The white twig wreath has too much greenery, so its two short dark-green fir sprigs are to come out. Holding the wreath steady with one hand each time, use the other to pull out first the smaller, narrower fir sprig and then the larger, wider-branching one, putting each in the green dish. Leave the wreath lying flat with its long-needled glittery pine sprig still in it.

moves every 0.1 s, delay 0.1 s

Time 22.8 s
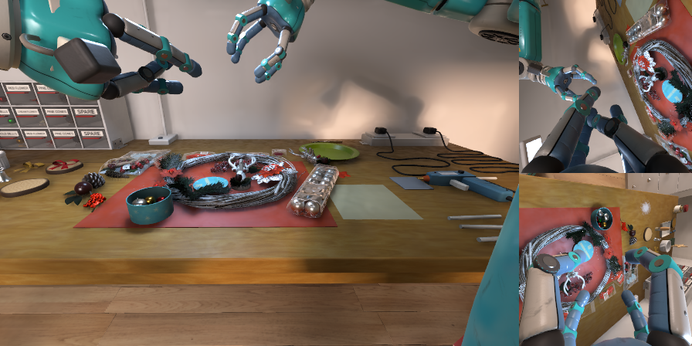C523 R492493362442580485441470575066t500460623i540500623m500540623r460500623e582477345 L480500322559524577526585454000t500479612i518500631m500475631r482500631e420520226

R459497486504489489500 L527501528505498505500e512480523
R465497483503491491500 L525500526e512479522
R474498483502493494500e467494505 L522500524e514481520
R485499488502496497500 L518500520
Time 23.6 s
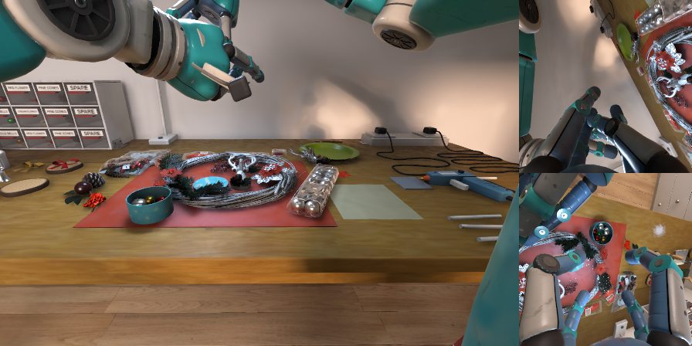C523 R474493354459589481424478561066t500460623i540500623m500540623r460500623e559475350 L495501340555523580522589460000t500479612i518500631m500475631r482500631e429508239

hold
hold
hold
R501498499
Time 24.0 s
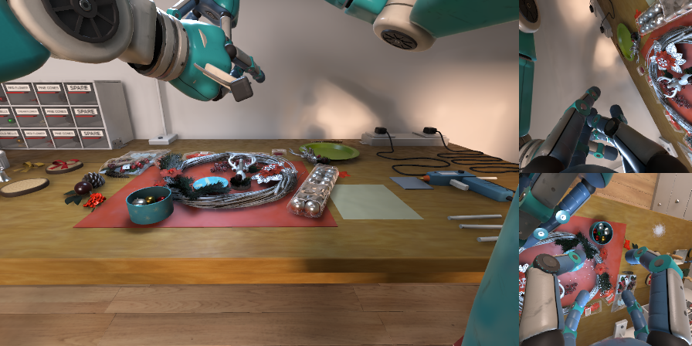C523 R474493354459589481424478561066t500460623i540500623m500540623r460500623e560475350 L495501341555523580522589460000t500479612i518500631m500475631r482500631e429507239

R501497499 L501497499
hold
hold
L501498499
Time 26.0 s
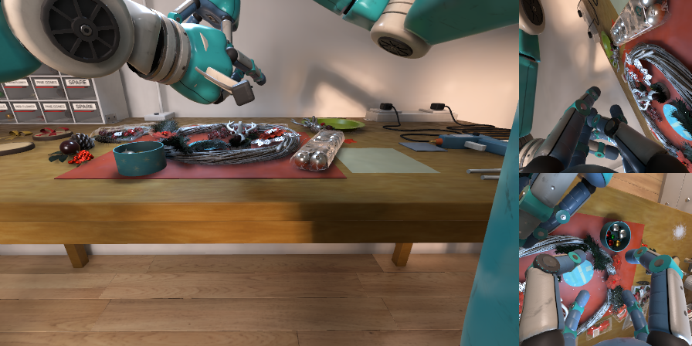C522 R475495349459589481424478561066t500460623i540500623m500540623r460500623e561480348 L497503336555523580522589460000t500479612i518500631m500475631r482500631e423503237

R501519500e499522503 L500519499e496521503
R501518499e499522503 L500518500e496520503
R500517499e499521503 L501516499e496519504
R501515499e498521503 L501515499e495518504
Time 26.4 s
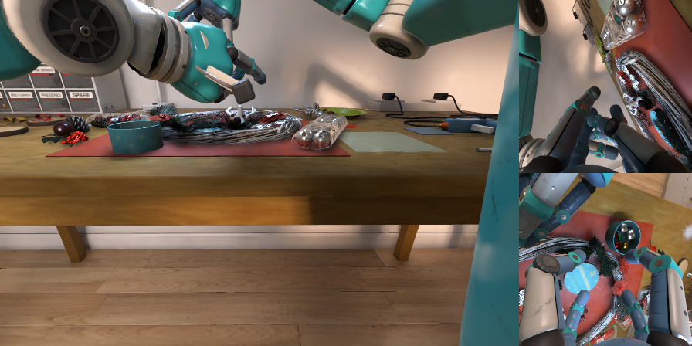C522 R468495353459589481424478562066t500460623i540500623m500540623r460500623e554480353 L490503339555523580522589460000t500479612i518500631m500475631r482500631e414503243

R501510499e498518503 L501511499e495514505
R501503499e498510502 Le496506503
R501498499501500500500
hold
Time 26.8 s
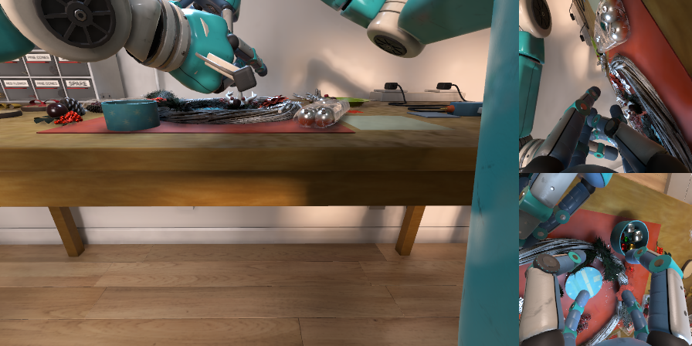C523 R475490353459589481424478562066t500460623i540500623m500540623r460500623e560476354 L497498339555523580522589460000t500479612i518500631m500475631r482500631e418496244

hold
hold
L501500501
L506506510501501501500
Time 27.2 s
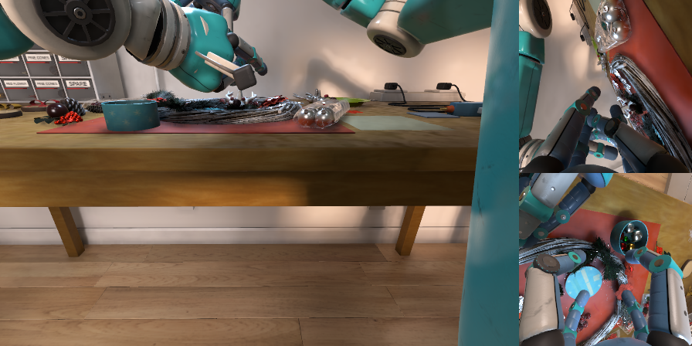C523 R475490353459589482424478561066t500460623i540500623m500540623r460500623e560476354 L497498339555523580522589460000t500479612i518500631m500475631r482500631e418497244

L510512518
L510517517
L507518511501500501500
L503512505
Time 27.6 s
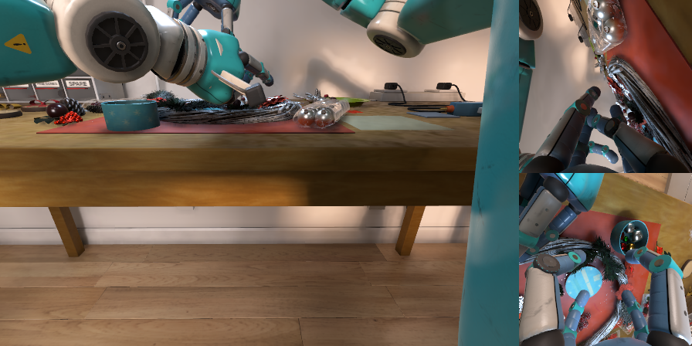C523 R475490353459589482424478561066t500460623i540500623m500540623r460500623e560476354 L500504346556523580521589460000t500479612i518500631m500475631r482500631e425496247

hold
hold
hold
L500500500
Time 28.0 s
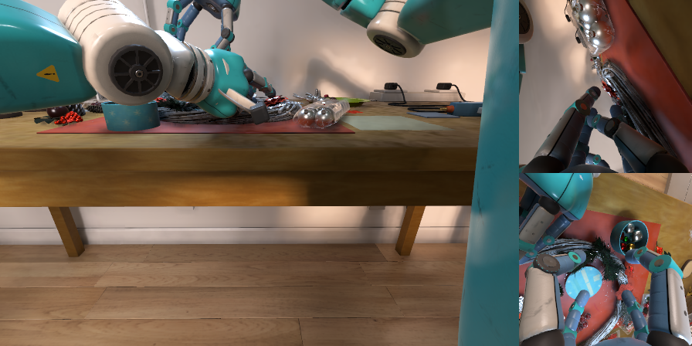C523 R475490353459589482424478561066t500460623i540500623m500540623r460500623e560476354 L500506347556522580520590461000t500479612i518500631m500475631r482500631e426497248

L500502500
L501503499
L501502499
L501501499
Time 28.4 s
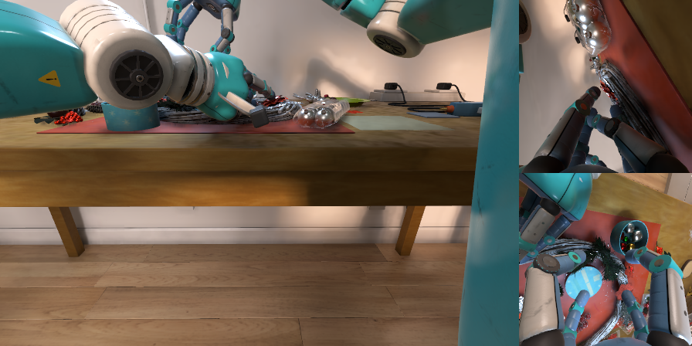C523 R475490353459589482424478561066t500460623i540500623m500540623r460500623e560476354 L500507347556522580520590461000t500479612i518500631m500475631r482500631e426497247

L501501500
L501502500
L500502499
L500503499
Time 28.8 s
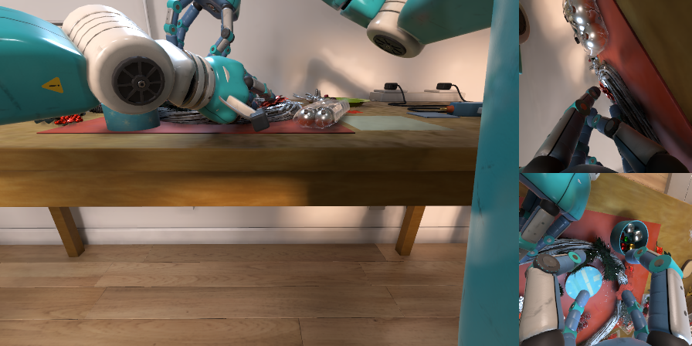C523 R475490353459589482424478561066t500460623i540500623m500540623r460500623e560476354 L500508347556522580520590461000t500479612i518500631m500475631r483500630e426498247

hold
L501502499
Lr498500501
Lr497500501
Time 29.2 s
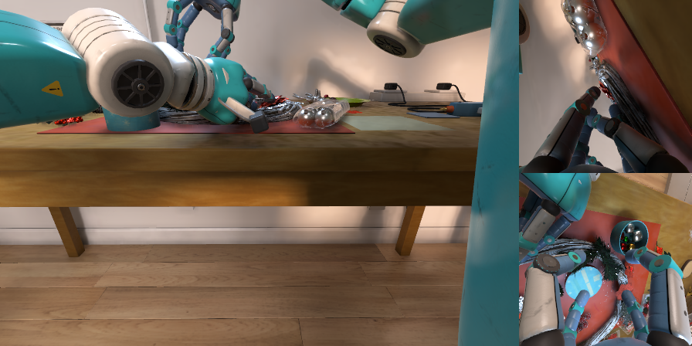C523 R475490353459589482424478561066t500460623i540500623m500540623r460500623e560476354 L500508347556522580520590462000t500479612i518500631m500475631r484500630e426498247

R499503499 L501503499
R497511499500501500500
R496519499 L500504499r496500500
R495523498500501500500 L501504499
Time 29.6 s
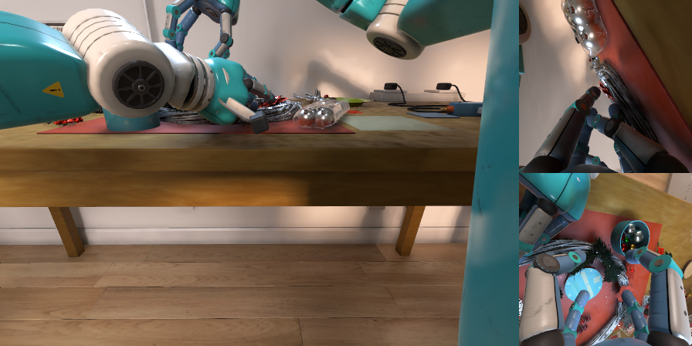C523 R474493353459589482425478562066t500460623i540500623m500540623r460500623e560478354 L500508347556521580520590462000t500479612i518500631m500475631r485500630e426498247

R494523498 Lr494500500
R495521499
R497518499 Lr492500501
R498513499 Lr492500500
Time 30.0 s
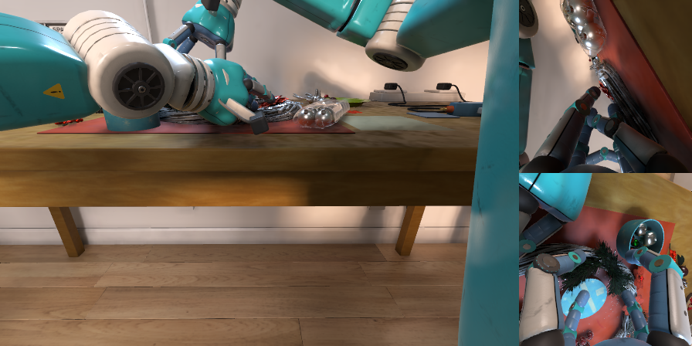C523 R472504352459589482425478563066t500460623i540500623m500540623r460500623e560483353 L500508347556521580520590462000t500479612i518500631m500475631r486500630e426498247

R500508499t500503499i496500499m500496499r504500499 L501504499r491500500
R502503500t500510498i485500497m500485497r515500497
Rt500505500i495500500m500495500r505500500 Lr493500500
R502500501t500505499i494500499m500494499r506500499 Lr491500501
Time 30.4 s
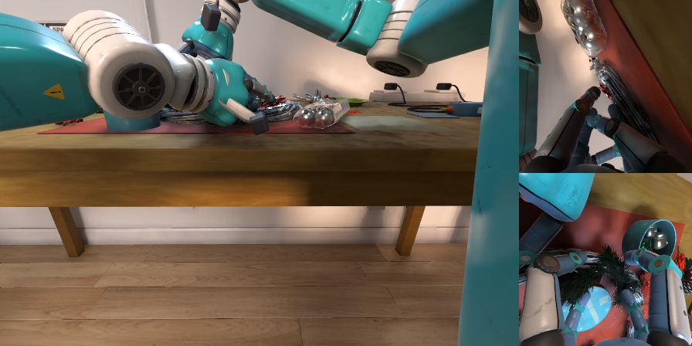C523 R472507352459589482425478562054t500465622i532500622m500533622r468500622e560484353 L500508347556521580520590462000t500479612i518500631m500475631r486500628e426498247

R503501501t500514496i482500494m500481494r519500494 Lr490500502
Rt500526489i465500482m500465482r535500482 Lr491500503
R503502501t500532483i461500474m500459474r541500473 Lr489500503
R504502500i475500483m500475485 Lr491500503
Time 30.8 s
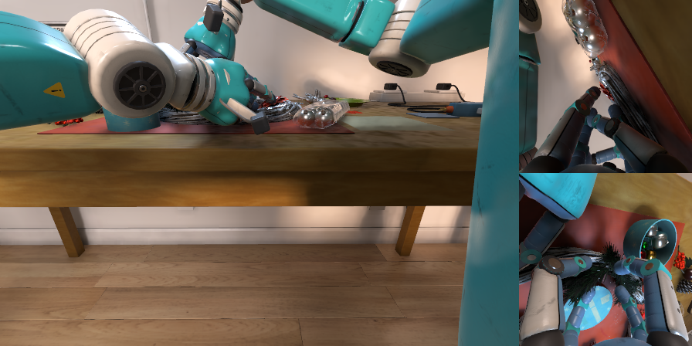C523 R472507352458589482425478563035t500470622i516500617m500519618r473500621e561484353 L501508347556522580520590462000t500479612i518500631m500475631r485500628e426498247

R503501501500500500500t500524488i493500498m500492498r534500480 Lr491500503
R503501501t500520492i498500501m500497501r529500485
Rt500526487i491500495m500489494r537500477
Rt500528486i488500491m500486490r538500475 Lr493500502
R504501501t500528485i487500490m500485489r539500474 Lr492500502
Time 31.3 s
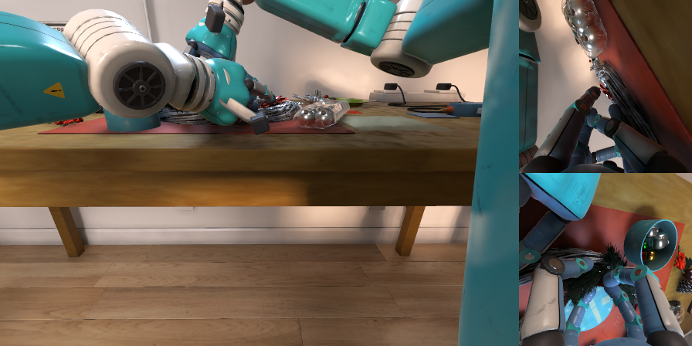C523 R472507352458589482425478563021t500472621i505500613m500506613r473500621e562484353 L500508347556521580520590462000t500479612i518500631m500475631r485500629e426498247

hold
Lr490500502
hold
R504501501 L500505500
R505501501 Lr489500503
R507500501
R508500501 Lr488500503
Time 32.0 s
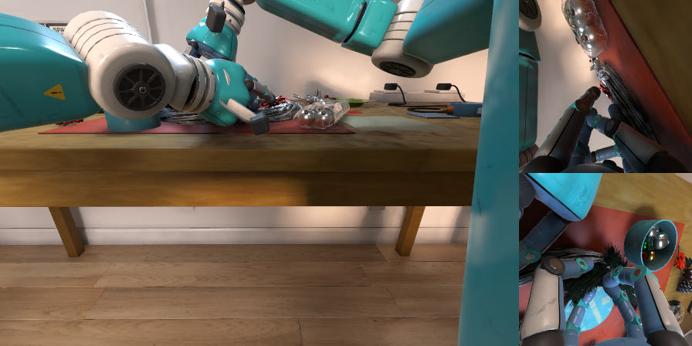C523 R473507352458589482425477563021t500472621i505500613m500506613r473500621e563484353 L501509347556521580520590462000t500479612i518500631m500475631r486500630e426499247

R507500501 Lr487500502
R507499500 Lr483500503
Lr480500503
Lr483500502
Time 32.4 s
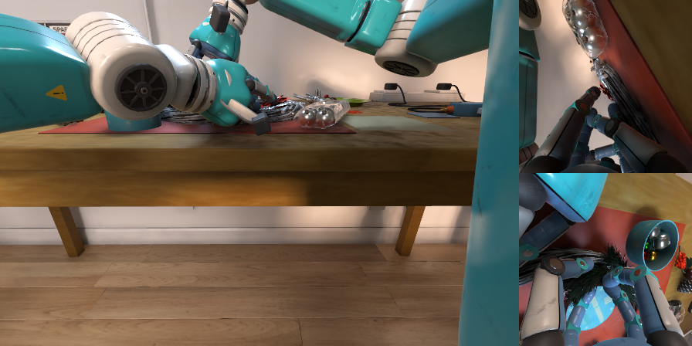C523 R474507352458589482425477563021t500472621i505500613m500506613r473500621e564484352 L501508347556521580520590462000t500479612i518500631m500475631r486500630e427499247

R504499501
hold
hold
R505499501 Lr485500503
R506499501 Lm500503499
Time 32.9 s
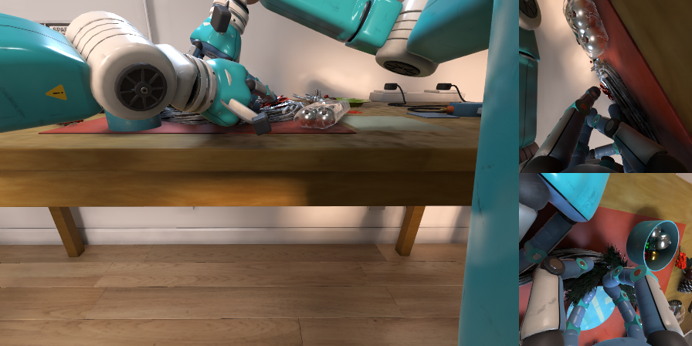C523 R474507352458589482425477563021t500472621i505500613m500506613r473500621e564484353 L501508347556521580520590462000t500479612i518500631m500475631r485500629e427499247

R507499500 Lr484500503
R507498500 Lr482500503
R507498500 Lr481500503
Lm500503500r481500503
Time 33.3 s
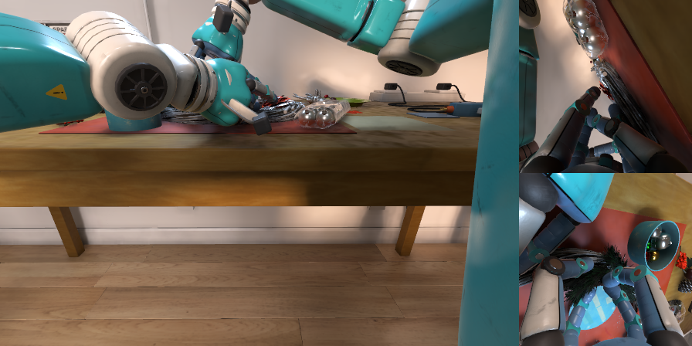C523 R475507352458589482425477563021t500472621i505500613m500506613r473500621e565484352 L501508347556521580520590462000t500479612i518500631m500475630r485500630e427499247

L497505501r480500503
R505498501
hold
Lr480500502
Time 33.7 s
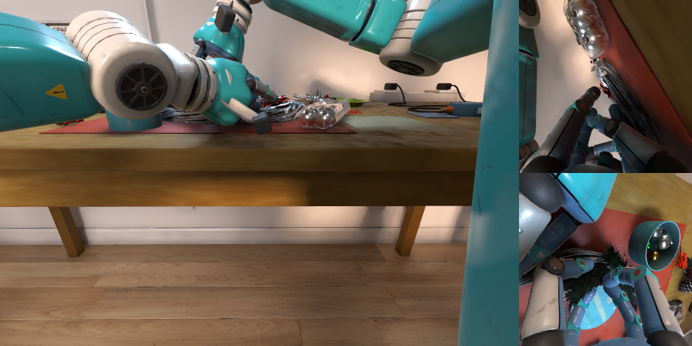C523 R476507352458589482425477563021t500472621i505500613m500506613r473500621e566483352 L501508347557521580520590462000t500479612i518500631m500475631r483500631e427498247

L497506501498499500500r480500502
L497505501r479500502
Lr478500502
hold
